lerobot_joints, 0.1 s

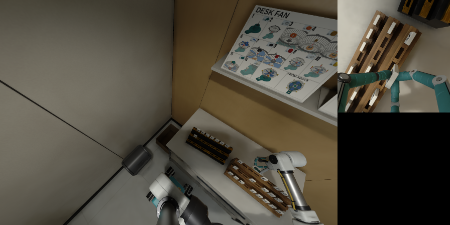R joints 77 61 -73 106 85 -97 43, 560 -354 210, 1 0 -100, 100 2 1, 3, tips 0 -11 199, 5 5 197, -4 5 197. Torso joints 434. Base. Camera 34 36 1128, 41 38 -83, 67 -74 -1
{"j1.pos": 77.1, "j2.pos": 60.8, "j3.pos": -72.9, "j4.pos": 106.1, "j5.pos": 84.7, "j6.pos": -96.8, "j7.pos": 42.9, "grip.pos": 2, "thumb_x.pos": 0.0, "thumb_y.pos": -10.5, "thumb_z.pos": 198.5, "index_x.pos": 4.6, "index_y.pos": 5.3, "index_z.pos": 197.2, "middle_x.pos": -4.1, "middle_y.pos": 5.3, "middle_z.pos": 197.1, "t1.pos": 434.4, "forward.pos": 0.0, "left.pos": 0.0, "turn_left.pos": 0.0}

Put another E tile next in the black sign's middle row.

{"j1.pos": 78.7, "j2.pos": 55.5, "j3.pos": -74.9, "j4.pos": 110.5, "j5.pos": 85.2, "j6.pos": -97.3, "j7.pos": 51.4, "grip.pos": 19, "thumb_x.pos": 0.0, "thumb_y.pos": 17.0, "thumb_z.pos": 187.0, "index_x.pos": -22.4, "index_y.pos": -12.7, "index_z.pos": 181.2, "middle_x.pos": 22.9, "middle_y.pos": -12.7, "middle_z.pos": 181.1, "t1.pos": 433.4, "forward.pos": 0.0, "left.pos": -0.1, "turn_left.pos": 0.0}
